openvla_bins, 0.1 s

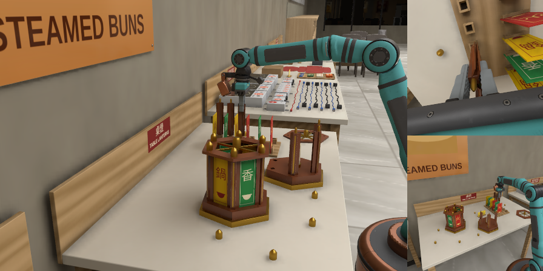R 172 -122 1809, 0 96 29, -27 28 -92, 17. Camera 580, 0 -96 -29

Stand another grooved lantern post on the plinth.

128 123 127 128 128 128 0
